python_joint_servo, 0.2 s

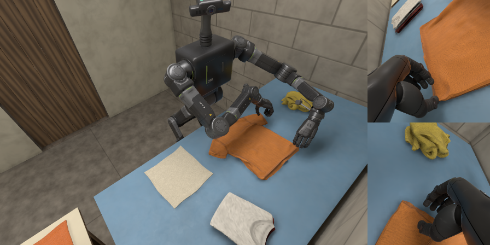R joints 54 -3 -89 102 28 -69 43, 271 218 853, 1 3 -100, 47 88 4, 28, tips 16 25 124, 21 68 126, 4 68 125, -13 69 121, -28 71 109. L joints 58 34 -58 68 95 -70 -64, 535 163 853, 0 -4 -100, -11 99 -4, 22, tips 15 -30 124, 21 -67 125, 4 -67 125, -13 -69 122, -28 -71 109. Torso joints 323. Base. Camera 760 -682 1712, -61 39 -69, 61 79 -9
right.servo_j([0.943, -0.051, -1.560, 1.784, 0.494, -1.212, 0.743])
right.gripper.move(0.028)
right.move_thumb(0.016, 0.025, 0.124)
right.move_index(0.021, 0.068, 0.126)
right.move_middle(0.004, 0.068, 0.125)
right.move_ring(-0.013, 0.069, 0.121)
right.move_little(-0.028, 0.071, 0.109)
left.servo_j([1.009, 0.593, -1.015, 1.181, 1.664, -1.218, -1.117])
left.gripper.move(0.022)
left.move_thumb(0.015, -0.030, 0.124)
left.move_index(0.021, -0.067, 0.125)
left.move_middle(0.004, -0.067, 0.125)
left.move_ring(-0.013, -0.069, 0.122)
left.move_little(-0.028, -0.071, 0.109)
torso.move(0.323)
base.move(0.000, 0.000, 0.000)

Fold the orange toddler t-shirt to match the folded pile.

right.servo_j([0.914, -0.049, -1.582, 1.767, 0.459, -1.189, 0.749])
right.move_thumb(0.015, 0.024, 0.124)
right.move_index(0.021, 0.069, 0.125)
left.servo_j([0.982, 0.585, -1.025, 1.198, 1.651, -1.203, -1.140])
left.gripper.move(0.028)
left.move_thumb(0.015, -0.026, 0.125)
left.move_index(0.021, -0.068, 0.125)
left.move_middle(0.004, -0.068, 0.125)
left.move_ring(-0.012, -0.069, 0.122)
left.move_little(-0.028, -0.070, 0.109)
